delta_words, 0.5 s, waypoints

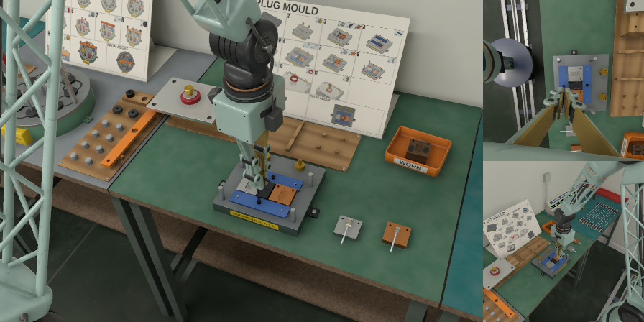R -35 766 693, 0 100 0, 58 0 82, 3. Base. Camera 1672, -7 72 70, 100 9 0

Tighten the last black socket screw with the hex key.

R left 3 down 1 near 2 cw 47 close 3 B500500500
